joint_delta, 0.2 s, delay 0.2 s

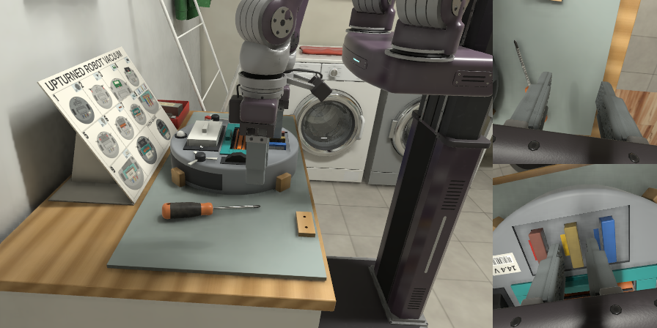R joints -47 41 29 88 0 22 47, 335 104 107, -1 0 -100, 1 100 0, 27. L joints 37 27 36 86 1 31 -43, 381 432 172, 1 0 -100, 10 99 0, 52. Torso joints 804. Base. Camera 389 937 436, 2 -89 -46, -100 -4 3

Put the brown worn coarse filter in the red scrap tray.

R501528506483500480499500 L500499501501500499500500 B500500500
